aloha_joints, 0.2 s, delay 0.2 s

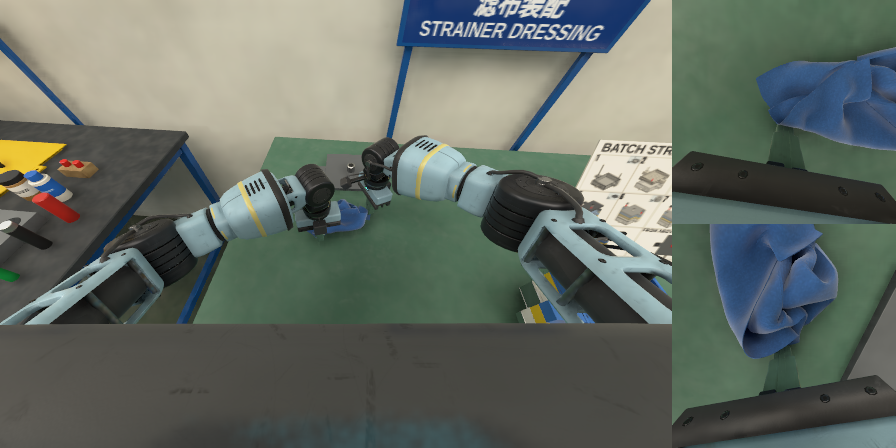R joints 93 11 -92 52 -100 75 -71, 602 -108 14, 1 0 -100, 92 39 1, 0. L joints 78 14 -74 79 58 -91 73, 503 46 14, 1 0 -100, 21 -98 0, 0. Torso joints 461. Base. Head 0 54. Camera 151 0 568, 58 0 -81, 0 -100 0
[1.357, 0.237, -1.290, 1.378, 1.014, -1.582, 1.267, 0.00, 1.619, 0.194, -1.606, 0.904, -1.745, 1.315, -1.233, 0.00, 0.461, 0.000, 0.000, 0.000, -0.001, 0.951]

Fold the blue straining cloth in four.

[1.351, 0.247, -1.291, 1.398, 1.012, -1.585, 1.275, 0.02, 1.617, 0.203, -1.606, 0.910, -1.745, 1.313, -1.236, 0.02, 0.461, 0.000, 0.000, 0.000, -0.003, 0.950]
